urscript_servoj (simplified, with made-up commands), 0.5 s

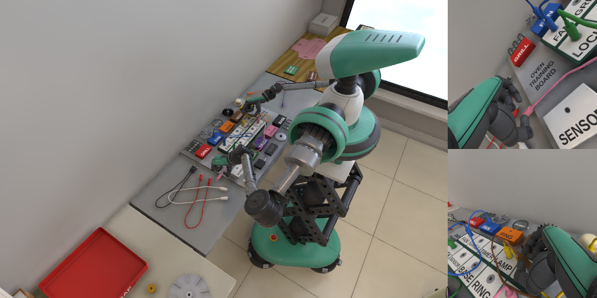R joints 19 51 -39 100 96 -32 2, 456 -106 877, -14 72 -67, 96 27 9, 2, tips 17 34 107, 18 57 108, 7 45 63, -10 44 56, -22 42 50. L joints 9 74 -41 131 15 -64 57, 373 280 853, 1 22 -97, -100 8 1, 14, tips 17 -26 107, 17 -67 108, 7 -43 75, -10 -40 66, -21 -39 60. Torso joints 318. Base. Camera -98 951 1942, 37 -55 -75, -83 -56 0
right: servoj([0.3361, 0.8894, -0.6812, 1.7438, 1.6784, -0.5584, 0.0327])
right: rq_move(250)
right: set_thumb([0.017, 0.034, 0.107])
right: set_index([0.018, 0.057, 0.108])
right: set_middle([0.007, 0.045, 0.063])
right: set_ring([-0.010, 0.044, 0.056])
right: set_little([-0.022, 0.042, 0.050])
left: servoj([0.1521, 1.2838, -0.7205, 2.2924, 0.2557, -1.1147, 0.9981])
left: rq_move(218)
left: set_thumb([0.017, -0.026, 0.107])
left: set_index([0.017, -0.067, 0.108])
left: set_middle([0.007, -0.043, 0.075])
left: set_ring([-0.010, -0.040, 0.066])
left: set_little([-0.021, -0.039, 0.060])
set_torso([0.318])
set_base([0.000, 0.000, 0.0000])

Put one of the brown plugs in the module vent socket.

right: servoj([0.3404, 0.8564, -0.6891, 1.7065, 1.6777, -0.5590, 0.0056])
right: rq_move(255)
right: set_thumb([0.018, 0.039, 0.104])
right: set_index([0.020, 0.050, 0.105])
right: set_ring([-0.010, 0.043, 0.056])
right: set_little([-0.021, 0.041, 0.051])
left: servoj([0.1223, 1.2516, -0.7440, 2.2173, 0.1965, -1.0518, 1.0061])
left: set_index([0.017, -0.068, 0.108])
left: set_middle([0.007, -0.043, 0.074])
left: set_little([-0.021, -0.040, 0.060])
